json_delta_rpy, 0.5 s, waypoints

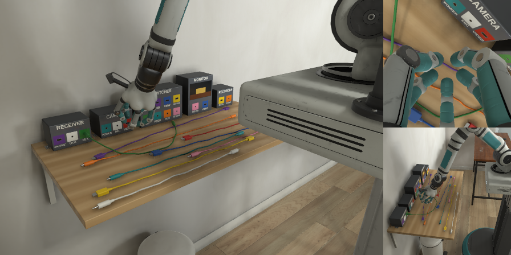R 624 187 1010, 54 5 -84, -16 -97 -16, 26, tips 0 -21 146, 20 -6 147, 12 17 147, -12 17 146, -20 -6 146. Base. Camera -161 588 1336, 71 -59 -38, -63 -77 1

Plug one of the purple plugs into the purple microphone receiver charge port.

{"arm": {"position": {"x": 1.4, "y": 23.7, "z": -5.6}, "rotation": {"roll": 2.1, "pitch": 8.1, "yaw": 32.7}, "thumb": {"thumb_x": 0.0, "thumb_y": -0.1, "thumb_z": 0.0}, "index": {"index_x": -0.5, "index_y": 0.0, "index_z": 0.0}, "middle": {"middle_x": -0.4, "middle_y": -0.6, "middle_z": 0.0}, "ring": {"ring_x": 0.0, "ring_y": 0.2, "ring_z": 0.0}, "little": {"little_x": -0.8, "little_y": -0.3, "little_z": 0.2}}, "base": {"forward": 0.1, "left": 0.0, "turn_left": 0.0}}
